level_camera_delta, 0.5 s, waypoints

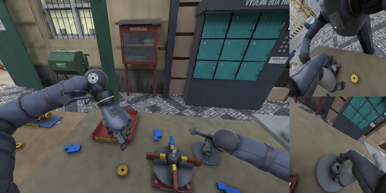R 307 500 354, 0 100 1, 50 -1 87, 30, tips 16 24 124, 25 71 126, 5 68 125, -10 43 56, -22 42 51. L -98 328 269, -1 100 0, -71 -1 70, 35, tips 15 -12 124, 15 -81 125, 6 -43 74, -10 -40 66, -22 -39 59. Base. Camera 1342, 0 48 88, 100 0 0

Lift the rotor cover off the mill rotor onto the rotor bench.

R500501499500500500518t500490500i499510500m500512500r500499503l500499503 L500500500500500500501t500500500i500499500m500500500r500500500l500500500 B500500500
